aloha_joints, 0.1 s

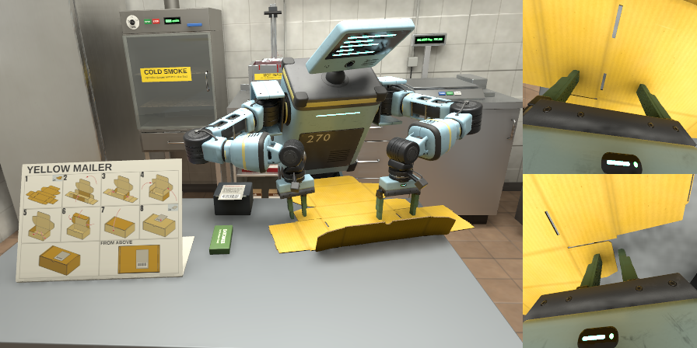R joints 104 57 -81 124 -99 86 -113, 424 -227 14, 1 9 -100, -1 -100 -9, 30. L joints 121 23 -100 98 -92 80 -106, 502 72 15, 1 0 -100, -1 -100 0, 104. Torso joints 348. Base. Camera 1451 -527 583, -91 16 -37, 19 98 -4
[2.114, 0.407, -1.740, 1.704, -1.602, 1.398, -1.851, 0.94, 1.817, 0.993, -1.417, 2.164, -1.730, 1.496, -1.971, 0.28, 0.348, 0.000, 0.000, 0.000]

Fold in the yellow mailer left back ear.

[2.096, 0.406, -1.751, 1.697, -1.617, 1.378, -1.846, 0.94, 1.813, 0.970, -1.416, 2.155, -1.723, 1.493, -1.951, 0.27, 0.348, 0.000, 0.000, 0.000]
